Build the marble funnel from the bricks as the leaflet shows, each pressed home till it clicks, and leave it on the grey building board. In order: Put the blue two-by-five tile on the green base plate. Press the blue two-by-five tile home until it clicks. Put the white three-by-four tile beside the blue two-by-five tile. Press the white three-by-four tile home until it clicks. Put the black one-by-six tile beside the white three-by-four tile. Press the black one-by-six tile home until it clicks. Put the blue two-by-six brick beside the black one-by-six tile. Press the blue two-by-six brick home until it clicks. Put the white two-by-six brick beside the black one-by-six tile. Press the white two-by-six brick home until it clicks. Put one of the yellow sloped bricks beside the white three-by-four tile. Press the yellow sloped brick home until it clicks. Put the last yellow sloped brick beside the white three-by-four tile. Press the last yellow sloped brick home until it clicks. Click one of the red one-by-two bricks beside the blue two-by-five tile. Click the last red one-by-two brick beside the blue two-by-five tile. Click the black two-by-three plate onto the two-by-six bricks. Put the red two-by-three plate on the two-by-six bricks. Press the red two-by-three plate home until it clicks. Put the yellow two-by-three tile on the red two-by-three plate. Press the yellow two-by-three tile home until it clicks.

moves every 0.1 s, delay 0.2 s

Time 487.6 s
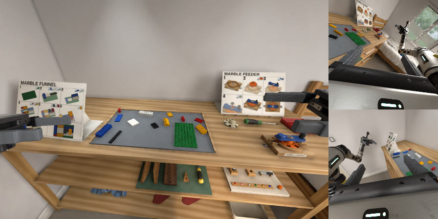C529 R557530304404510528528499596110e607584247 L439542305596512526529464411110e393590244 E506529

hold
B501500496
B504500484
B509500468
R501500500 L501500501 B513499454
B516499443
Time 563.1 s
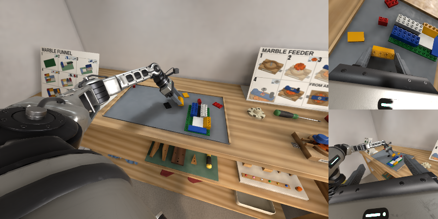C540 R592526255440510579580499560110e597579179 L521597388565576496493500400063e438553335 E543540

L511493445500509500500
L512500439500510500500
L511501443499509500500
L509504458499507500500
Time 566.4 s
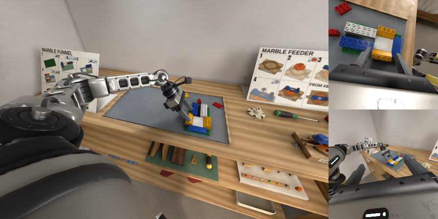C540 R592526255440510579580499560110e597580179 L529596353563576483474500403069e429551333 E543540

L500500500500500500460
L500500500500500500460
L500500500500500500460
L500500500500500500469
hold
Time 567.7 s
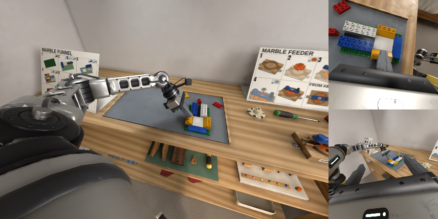C540 R592526255440510579580499560110e597580180 L530598353564575483474500403000e429552333 E543540

L499515497
L498518496499500503500
L498521496499501504500
L498522495499501505500
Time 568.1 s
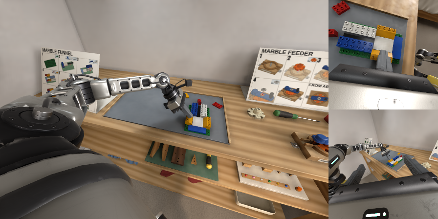C540 R592526255440509579580498560110e597580180 L530599353564575483474501403000e430553333 E543540

hold
hold
L499523494498501504500
L501524493498501503500
hold
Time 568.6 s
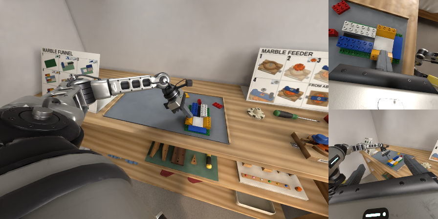C540 R592526255440509579580498560110e597580180 L530599354563576484474501403000e430553333 E543540

L501524493
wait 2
L498525494498501505500
L495525496498501506500
L494525496
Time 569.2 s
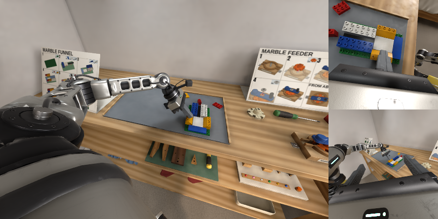C540 R592526255440509579580498560110e597580180 L530599354564575484474501403000e430553333 E543540

hold
hold
L497513498499500503500
L499504500500500501500
R500500502 L501502500
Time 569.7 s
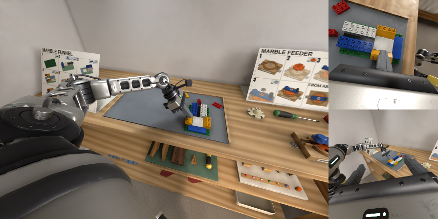C540 R592526255440509579580498560110e597580180 L530599354564575483474501403000e429553333 E543540

L502502499
L502502500
L501502502500500500500
L499501502
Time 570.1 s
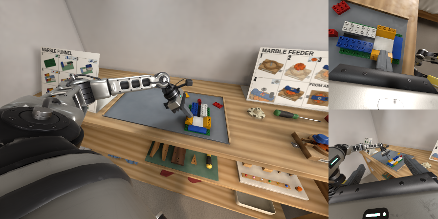C540 R592526255440510579580499560110e597579179 L530598353563576483474501403000e430553333 E543540

L497501502
L497502500
L497502499
L498502498
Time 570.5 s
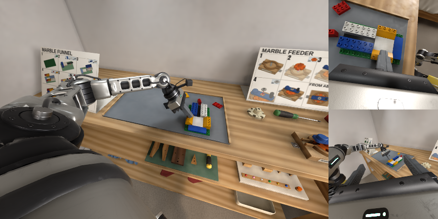C540 R592526255440510579580499560110e597579179 L530598353564575483474501403000e429552332 E543540

L499502497
L501502497
L502502497
L503502498
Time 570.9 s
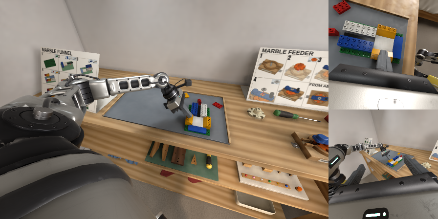C540 R592526255440510579580499560110e597579179 L529598353564575484474501403000e429552332 E543540

L502502499
L499501501
L497501501
L497505500499500501500
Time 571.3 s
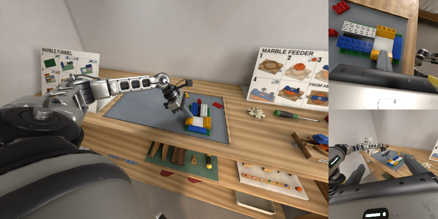C540 R592526255440510579580499560110e597580179 L530599353564575484474501403000e429553332 E543540

L498511498499501502500
L499516497499501503500
L499518495499501504500
L499519495
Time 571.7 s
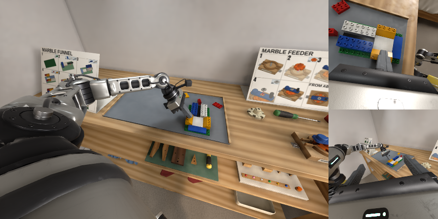C540 R592526255440510579580499560110e597580180 L530599353563575483474501404000e430553333 E543540

hold
hold
hold
L498507498499500502500
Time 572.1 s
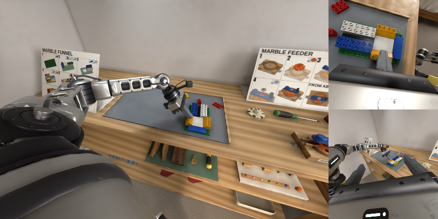C540 R592526255440509579580498560110e597580180 L530599353563576483474501404000e430553333 E543540

L500497500500500501500
L501489502500499500500
L504482506500496500510
L509486514499483502507
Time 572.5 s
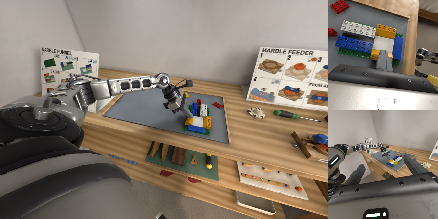C540 R592526255440510579580499560110e597579179 L530597353563576484474501403000e430552332 E543540

L514493523498470503510
L515498528497464503500
L516499530497462503507
L516500531497461504500
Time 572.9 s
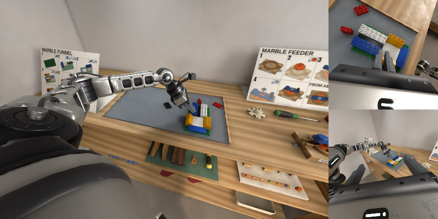C540 R592526255440510579580499560110e597579179 L535594362563578505511498401010e433552334 E543540

L515500531497460504505
L514501530498460504500
L513500530498461504504
L512500529497461504500
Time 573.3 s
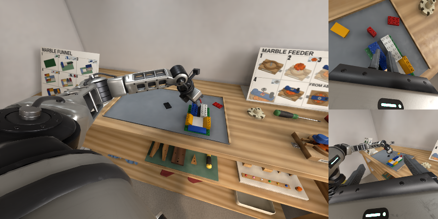C540 R592526255440510579580499560110e597579179 L542594375546582534564496423020e447554337 E543540

L512501528497461504505
L512501526498462504500
L510501523498465503500
L507502516498474502500
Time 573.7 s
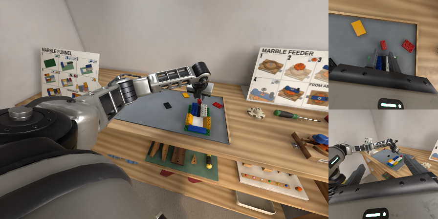C540 R592526255440510579580499560110e597579179 L547594387517585549595498470029e470554338 E543540

L504504510499483502500
L502506505
L501507501500498500500
L500505500
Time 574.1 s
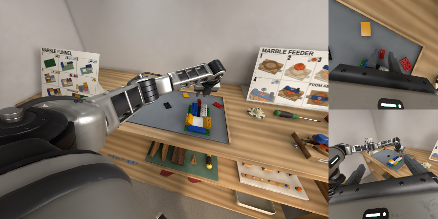C540 R592526255440510579580499560110e597579179 L549595392501586550600500497029e483552335 E543540

L500503500
hold
hold
hold
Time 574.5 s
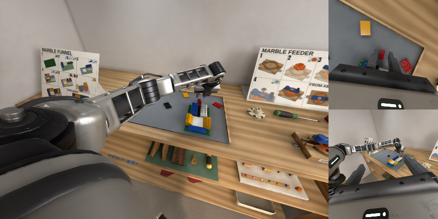C540 R592526255440510579580499560110e597580179 L550596392502586550600500497029e483553335 E543540

L499508500
L499515500
L499518500
L501515500500500500500
L501509499
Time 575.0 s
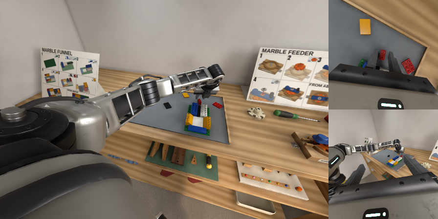C540 R592526255440510579580499560110e597580179 L549601392501587550600500497029e483555334 E543540

L500503500
hold
L500500500500500500479
L500500500
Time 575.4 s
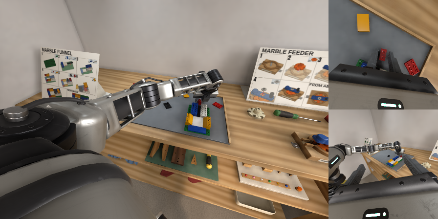C540 R592526255440510579580499560110e597580179 L549604392501587550600500497029e483556334 E543540

hold
hold
hold
hold
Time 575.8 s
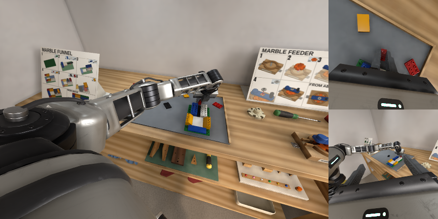C540 R592526255440510579580499560110e597580179 L549604392501587550600500497015e483556334 E543540

L500490500
L500480499
L500472494
L500471486500501500500
L499480469500504500500
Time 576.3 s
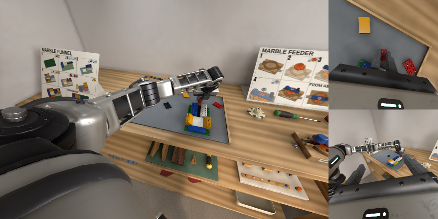C540 R592526255440510579580499560110e597580179 L549598392501587550600500497015e482553335 E543540

L498493452499506501500
L497500443499507501500
L498501441500507501500
L497501440500507500500e490504501
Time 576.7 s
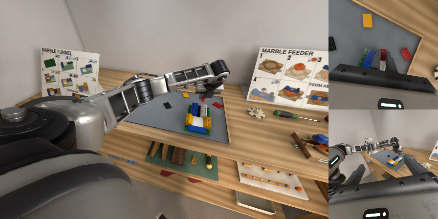C540 R592526255440510579580499560110e597580179 L549591373505586550599500489015e475555336 E543540

L497502441499507500500e493496503
L498501444499507501500e499492503
L498502449499507501500e503492502
L499505462e505493501
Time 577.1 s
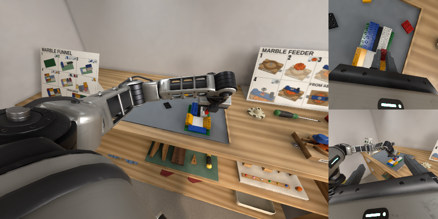C540 R592526255440510579580499560110e597579179 L547591348511586549598500479015e472554337 E543540

L499508477499502500500e504494501
L501509490e501497501
L500508497
L500505500
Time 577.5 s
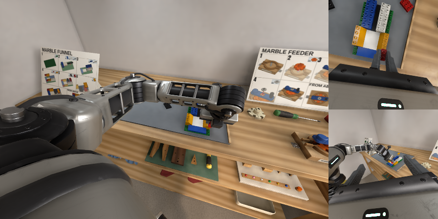C540 R592526255440510579580499560110e597579179 L547593337513587549597500474015e473552338 E543540

hold
L500501500
hold
hold
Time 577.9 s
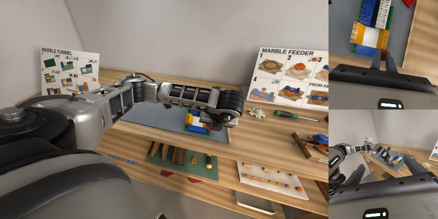C540 R592526255440510579580499560110e597579179 L547595337513587548597500475015e473553338 E543540

L501503500500501500500
L501506499
L501508499
L500510500
L500510500
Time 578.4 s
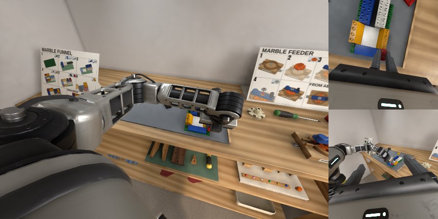C540 R592526255440510579580499560110e597579179 L547598337513587548596500474015e473554337 E543540

L500509500
L500507500
L500505500
L499503502
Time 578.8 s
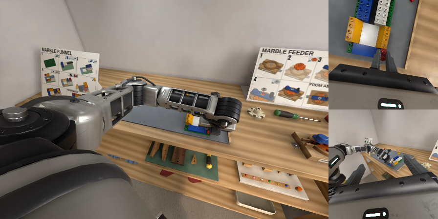C540 R592526255440510579580499560110e597579179 L547601337513587548596500474015e473555337 E543540

L498503503
L498505503
L498507501
L498508501499500501500
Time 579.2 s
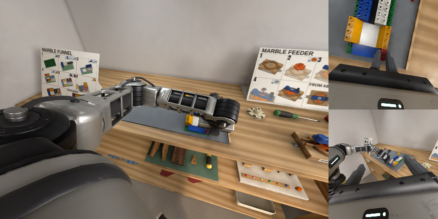C540 R592526255440510579580499560110e597579179 L547602337514587548596500473015e472556337 E543540

L498508501499500502500
hold
hold
L499504501499500501500
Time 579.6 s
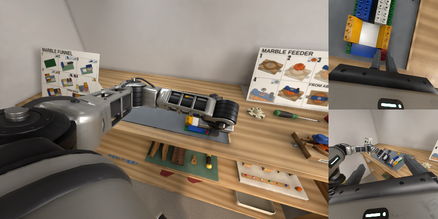C540 R592526255440510579580499560110e597580180 L547603337513587548596500473015e473556337 E543540

L499501500500500500510
L500500500500500500506
L500500500
hold
L500498500
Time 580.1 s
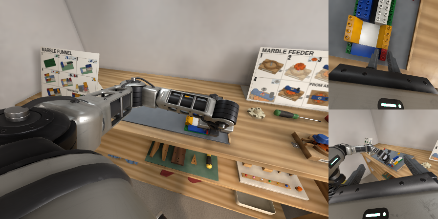C540 R592526255440510579580499560110e597579179 L547603337513587548596500473021e472556337 E543540

L500488500
L497479503
L485479515501498500500
L471485529502497500503
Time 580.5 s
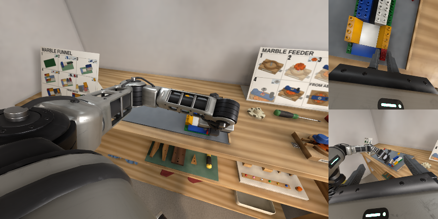C540 R592526255440510579580499560110e597579179 L547599337513587548596500473021e472554337 E543540

L460492541502496500500
L455497546502495500500
L453500548503494500500
L453500548503495500500
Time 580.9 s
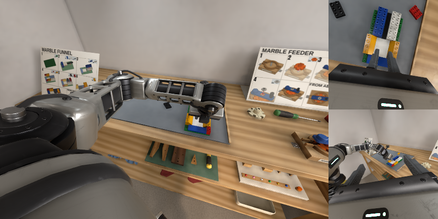C540 R592526255440510579580499560110e597579179 L534594351511585551598500478024e455550340 E543540

L452500548503495500500e455486493
L452500548503494500500
L453500547503494500500
L453500547503495500503
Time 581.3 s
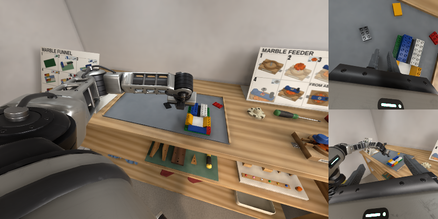C540 R592526255440510579580499560110e597580179 L511594374506583556599501487024e435545337 E543540

L453499548503495500500
L452500548503495500500
L453500548503495500500
L453500547503495499500
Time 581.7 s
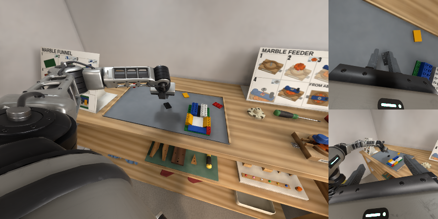C540 R592526255440510579580499560110e597580179 L490594395502580559600501495027e424541332 E543540

L453499547504495499500
L452499547504494500503
L453500547503494500500
L454500547503495500500e509501506
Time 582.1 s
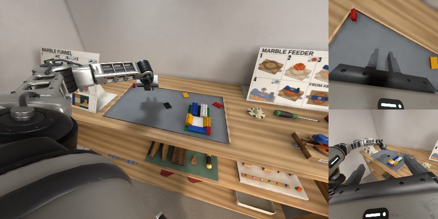C540 R592526255440510579580499560110e597580179 L469594416497578563600501503027e420540330 E543540

L456500545503495500500e514501508
L460500541503495500500
L471505530502497500500
L484509518501498500500
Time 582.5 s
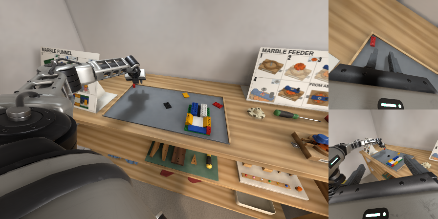C540 R592526255440510579580499560110e597580179 L450594435493575566599500511030e426541333 E543540

L494510508501499500500
L499508502
L501505500
L501502500
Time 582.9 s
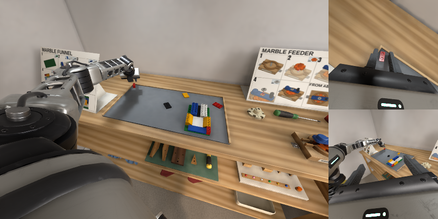C540 R592526255440510579580499560110e597580179 L445597440492574566599500512030e430544335 E543540

L501501500
hold
hold
hold
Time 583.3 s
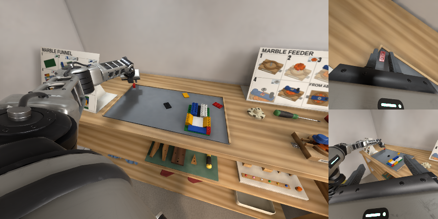C540 R592526255440510579580499560110e597580179 L445598440492574566599500512030e430544335 E543540

L500505500500499500500
L501511501
L501514501500499500500
L500513500
L499507500
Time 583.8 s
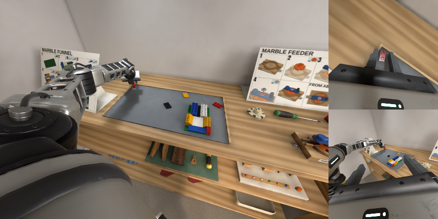C540 R592526255440510579580499560110e597580179 L446602440491574566599500514030e432546335 E543540

L500502500
hold
L500500500500500500478
hold
L500500500
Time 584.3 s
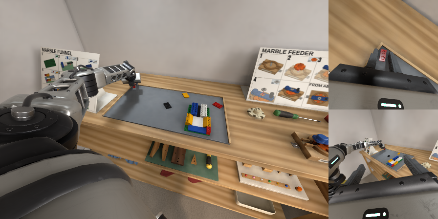C540 R592526255440510579580499560110e597580179 L445603440491574566599500514030e433546335 E543540

hold
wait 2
L500489500
L501477498
L507470492500501500500
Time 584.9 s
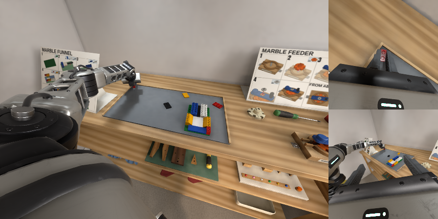C540 R592526255440510579580499560110e597580179 L446602440491574566599500514014e432546335 E543540

L515472482500502500500
L527482468500504500500
L536494456500506500500
L542501449499506500500
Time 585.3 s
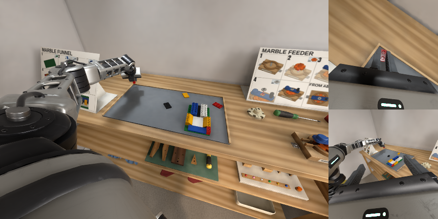C540 R592526255440510579580499560110e597580179 L452591432493574567599500511014e423540332 E543540

L543502448499506500500
L543501448499507500500
L543501448499507500500
L543502448499506500500
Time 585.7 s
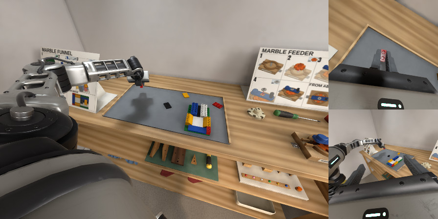C540 R592526255440510579580499560110e597580179 L470591410499574567600500501014e416538328 E543540

L543502448500506500500
L543501448500507500500
L543501448499507500500e514506509
L544501448499506500500e520509512
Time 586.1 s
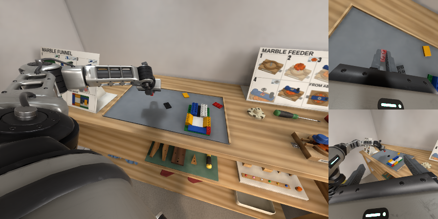C540 R592526255440510579580499560110e597580179 L486591391504574567600501493014e417540328 E543540

L544501448500506500500e527512514
L543502448500506500500e533513515
L542501449500506500500
L541500450499506500500
